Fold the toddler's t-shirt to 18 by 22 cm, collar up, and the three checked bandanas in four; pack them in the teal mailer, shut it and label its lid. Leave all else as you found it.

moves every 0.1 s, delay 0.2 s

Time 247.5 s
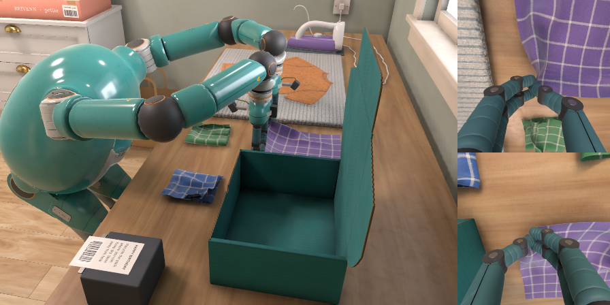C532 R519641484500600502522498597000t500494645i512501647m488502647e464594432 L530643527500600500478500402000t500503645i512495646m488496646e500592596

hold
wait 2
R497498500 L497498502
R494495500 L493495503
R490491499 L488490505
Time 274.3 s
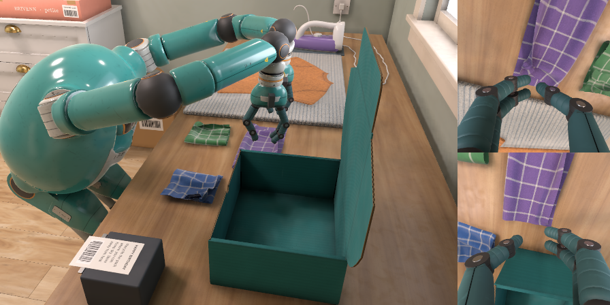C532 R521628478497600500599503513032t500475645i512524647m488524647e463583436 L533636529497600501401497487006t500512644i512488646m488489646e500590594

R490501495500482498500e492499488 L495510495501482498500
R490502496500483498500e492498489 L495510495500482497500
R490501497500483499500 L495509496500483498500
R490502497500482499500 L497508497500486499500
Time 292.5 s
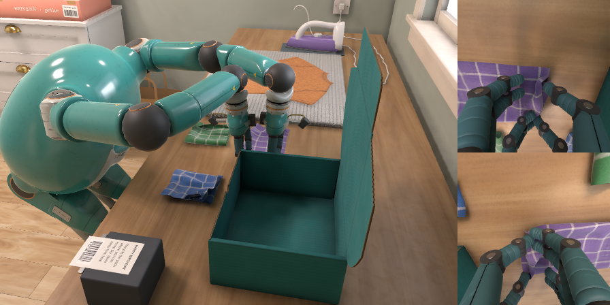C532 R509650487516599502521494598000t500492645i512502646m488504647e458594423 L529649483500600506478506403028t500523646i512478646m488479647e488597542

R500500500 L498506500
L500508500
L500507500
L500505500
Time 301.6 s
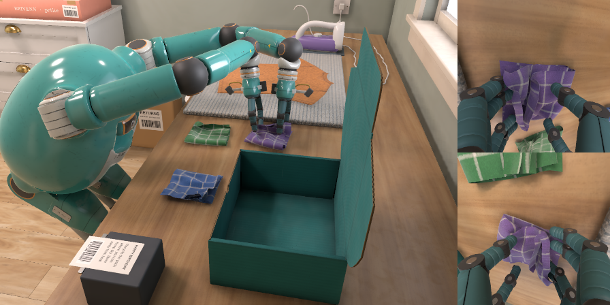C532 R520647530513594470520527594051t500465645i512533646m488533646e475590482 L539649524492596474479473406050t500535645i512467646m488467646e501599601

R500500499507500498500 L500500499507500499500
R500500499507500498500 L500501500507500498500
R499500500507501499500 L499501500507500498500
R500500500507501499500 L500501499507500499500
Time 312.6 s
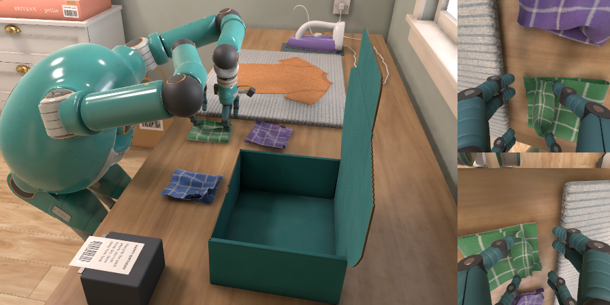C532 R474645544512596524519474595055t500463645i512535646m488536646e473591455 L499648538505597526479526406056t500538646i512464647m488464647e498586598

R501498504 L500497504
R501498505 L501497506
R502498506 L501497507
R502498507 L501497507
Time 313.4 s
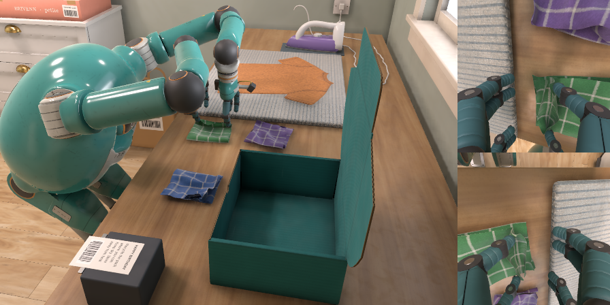C532 R475643549512596524519474595055t500463645i512535646m488536646e474590460 L500646543505597526479526406056t500538646i512464647m488464647e497585603

R502501508 L502500508500500499500
R502501508 L501501508
R502501508 L501501508
R502502508 L502501507
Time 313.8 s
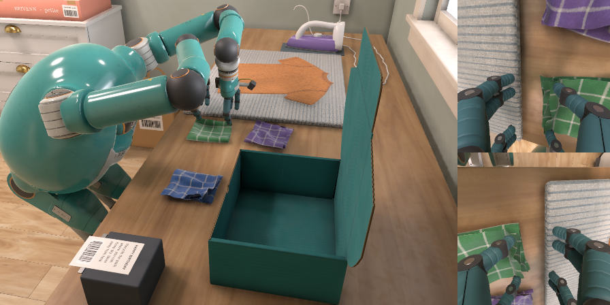C532 R476644552512596523519475595055t500463645i512535646m488536646e475591463 L500646546506597525479526406056t500538646i512464647m488464647e496585606

R502503508 L502502507
R502503507 L501503507
R501503507 L501503507
R501502506 L502502506
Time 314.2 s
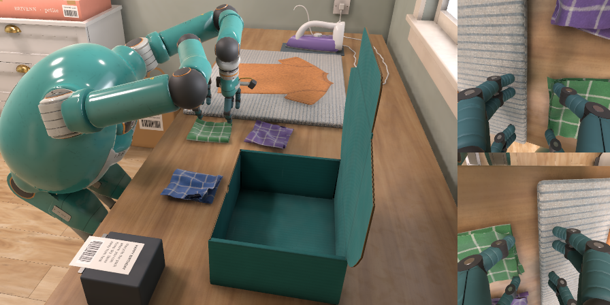C532 R477645555512596523519475595055t500463645i512535646m488536646e475591467 L501647550506597525479526406056t500538646i512464647m488464647e496586610

R501502504 L501502505
R501502503 L501502503
hold
L500500501
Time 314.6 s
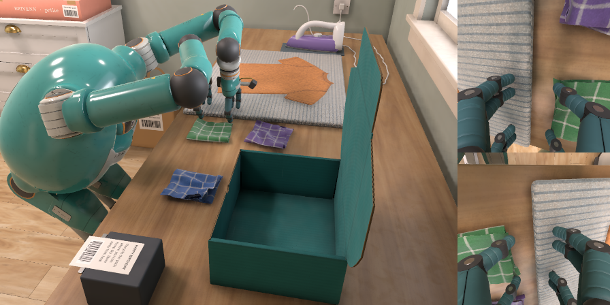C532 R477646557512596524519474595055t500463645i512535646m488536646e475592469 L502648552506597525479526406056t500538646i512464647m488464647e495586612

hold
hold
R500491501499500500500t500504500i500496500m500496500e498492503 L501491501499500501500t500496500i500505500m500504500
R500482501498500501500t500512500i500488500m500488500e496485506 L501482502497500501500t500488500i500512500m500512500
R500476501496500501500t500512500 L503476501496500500500t500488500i500512500m500512500
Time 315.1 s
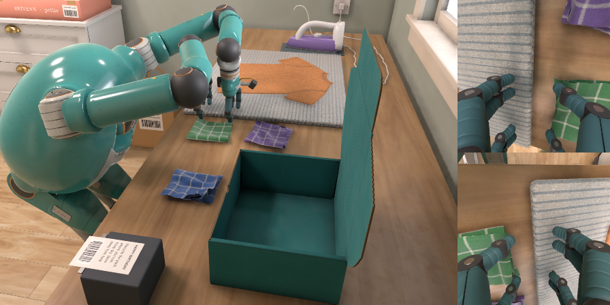C532 R477644558512597523519475595054t500464645i512535646m488535646e475591469 L502647552505597525479526406055t500537646i512465647m488465647e495586612

R500475499496499501500t500503500i500498500m500498500 L506474498496499501500t500496499i500504499m500503499e494489505
R501478494496498502500t500513496i500490498m500490498 L514475491496498501500t500486496i500511497m500511497
R501483487497497503500t500502500i500499500m500499500 L522480482496497501500t500496499i500504499m500503499
R500487481497497504500t500512497i500491498m500491498 L530484473496497501500t500487497i500510498m500510498
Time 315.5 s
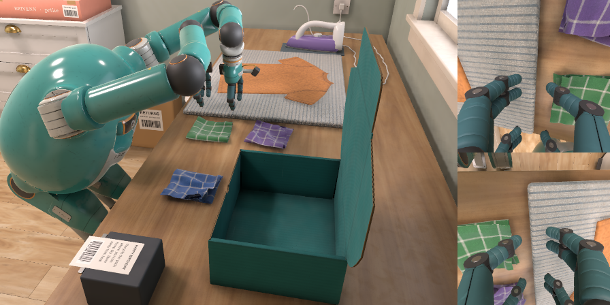C532 R477634557510598518519481596034t500475645i512526646m488526646e473584471 L505636551504598519480519404033t500525645i512475646m488475646e493582614

R500490477497497504500t500497502i500501501m500500501 L536487468497496501500t500504502i500498501m500498502
R500493477497497503500t500505499i500496499m500496499 L537491466497496500500t500504502
R499496478497497503500t500494502i500503502m500502502 L536494466496497500500
R499498481497497502500i500502501m500502501 L534497468496497498500
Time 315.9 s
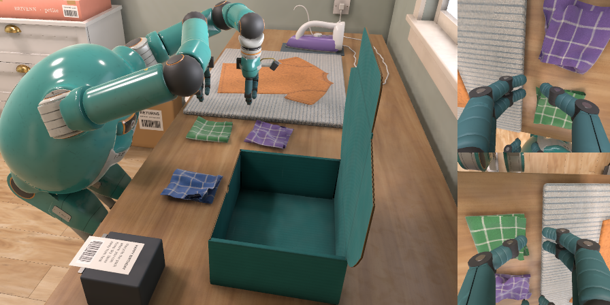C532 R477630548504599514515486598024t500480644i512521646m488521646e473584465 L519630538502599514485514402025t500521645i512479646m488479646e496582600

R500500483497497501500 L532500470497497497500e503501465
R500501484497497500500 L531502471497497496500e502501464
R500501484497497500500 L531502470497498496500e499502464
R500502484497497500500 L531504470497498496500e498505461
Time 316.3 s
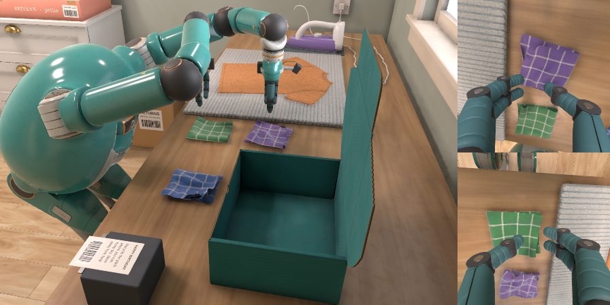C532 R477629540501599510511490599029t500476646i512522647m488523647e472584460 L534630524504599510490510401029t500523645i512477646m488477647e498583585

R501502484497497500500 L530505470496497497500e497509458
R500503486497497501500 L528507471497497497500
R500504487497498501500 L527508472497498497500
R500505490498498500500 L521508478498498497500
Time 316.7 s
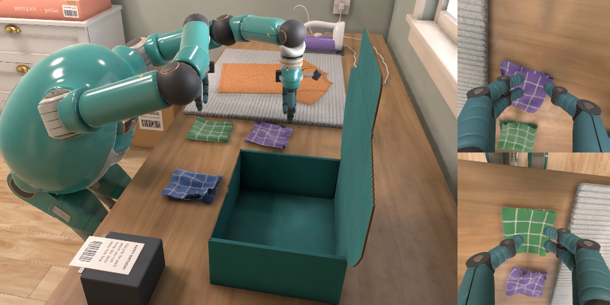C532 R477630533500600506506494600030t500476646i512523647m488523647e471585456 L546632511507600505494506400029t500523645i512477646m488477647e496587566

R500504494 L514506485498498498500
R500502497 L508503493499499498500
hold
hold
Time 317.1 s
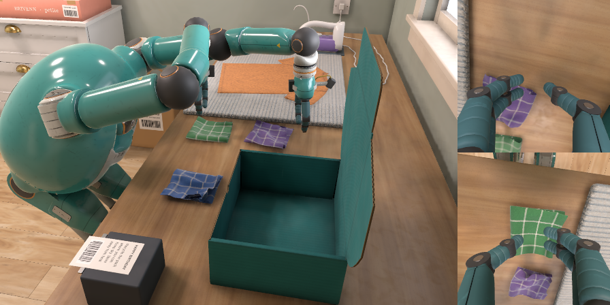C532 R477632530500600504504496600030t500476646i512523647m488523647e471586453 L553634504510599503496504400029t500523645i512477646m488477647e491591549

hold
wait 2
B500501500
B500504500
B500508500
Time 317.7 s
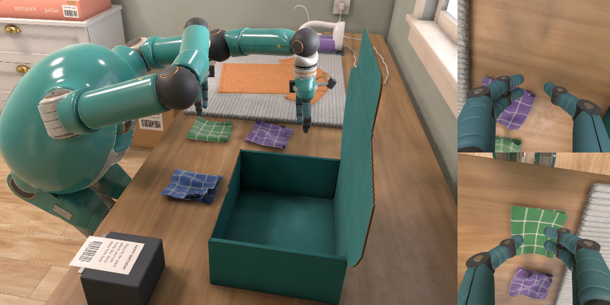C532 R477632530500600504504496600030t500476646i512523647m488523647e471586453 L553634504511599503496504400029t500523645i512477646m488477647e491591550

B500512500
B500516500
B500520500
B500523500
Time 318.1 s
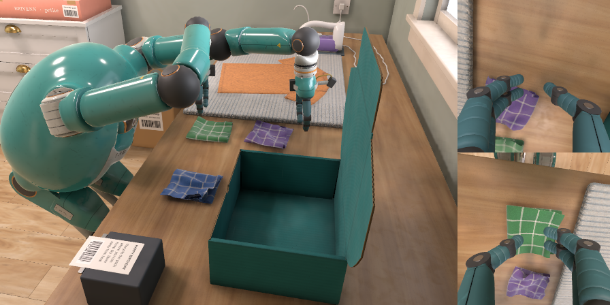C532 R478632533500600504504496600030t500476646i512523647m488523647e472586458 L554634508511599503496504400029t500523645i512477646m488477647e492591554

B500526500
B500529501
B500532501
B500534500
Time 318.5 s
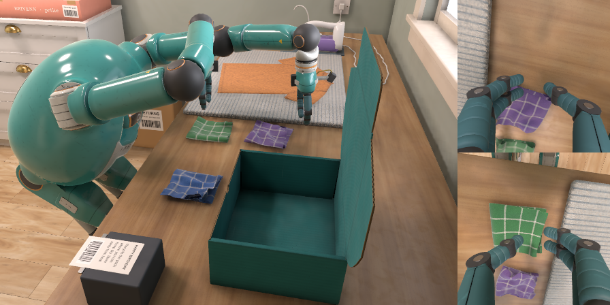C532 R480632544500600504504496600030t500476646i512523647m488523647e475586469 L556634518511599503496504400029t500523645i512477646m488477647e494591565

B500536500
B500537500
B500538500
B500538500
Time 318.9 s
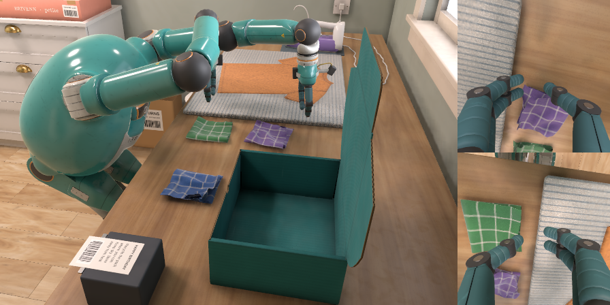C532 R483632558500600504504496600030t500476646i512523647m488523647e478586484 L560634533511599503497504400029t500523645i512477646m488477647e498591580

B500538501
B500538501
B500537500
B500534500
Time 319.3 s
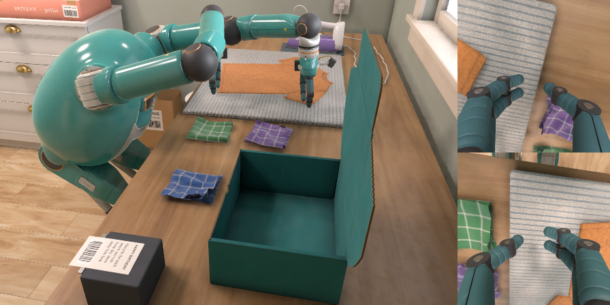C532 R487632575500600504504496600030t500476646i512523647m488523647e482586501 L563634550511599503497504400029t500523645i512477646m488477647e501591597

B500533500
B500531500
B500528500
B500525500
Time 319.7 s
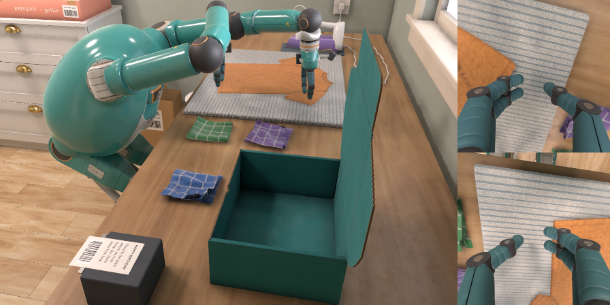C532 R490632590500600504504496600030t500476646i512523647m488523647e485586515 L567634564511599503497504400029t500523645i512477646m488477647e505591611

B500521500
B500518500
B500514501
B500510500
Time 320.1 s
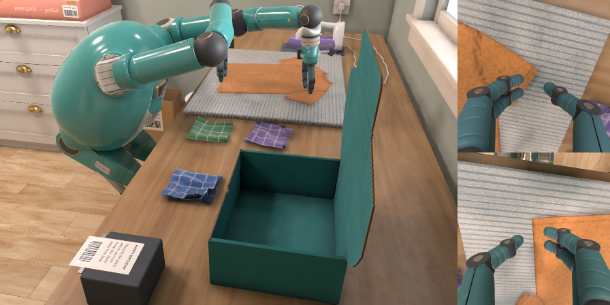C532 R492632600500600504504496600030t500476646i512523647m488523647e487586524 L569634575511599503497504400029t500523645i512477646m488477647e507591621

B500506500
hold
hold
hold
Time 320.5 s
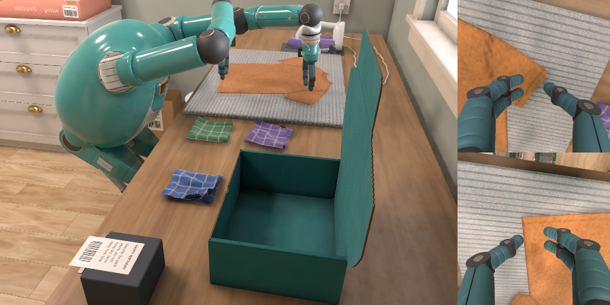C532 R493632604500600504504496600030t500476646i512523647m488523647e488586527 L570634579511599503497504400029t500523645i512477646m488477647e507591624

hold
hold
R500503500 L501503501
R500507500 L501507501500500501500
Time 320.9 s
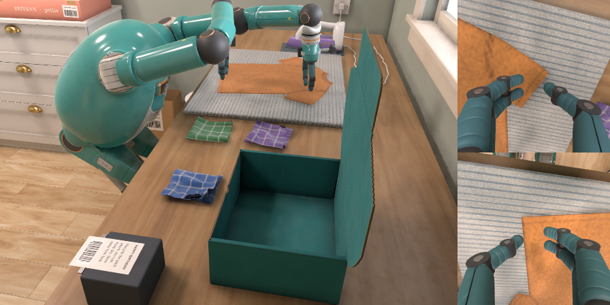C532 R493632604500600504504496600030t500476646i512523647m488523647e488586527 L570634578511599503497504400029t500523645i512477646m488477647e507591624

R500511500499500500500 L502512502
R500515501 L502515501500500501500
R500517501499500500500 L502517502499500502500
R500518500 L501517501
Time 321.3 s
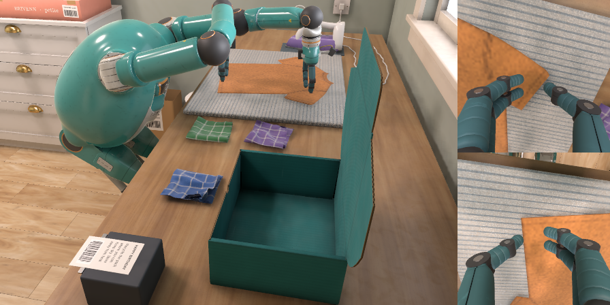C532 R493635604501600503504497600030t500476646i512523647m488523647e488588528 L570638579510599503497504400029t500523645i512477646m488477647e508593624

R500517500 L501517501500501501500
R500516500 L501516500500501501500
R500513500499500500500 L500513500
R500509500 L500509500
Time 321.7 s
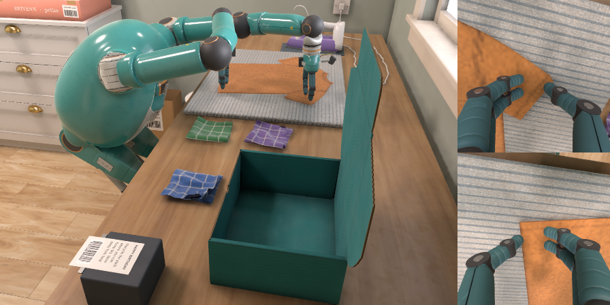C532 R493643604500600502504498600030t500476646i512523647m488523647e490592528 L571645579508600503496503400029t500523645i512477646m488477647e510597626

hold
L500505500t500501500
hold
R500501500
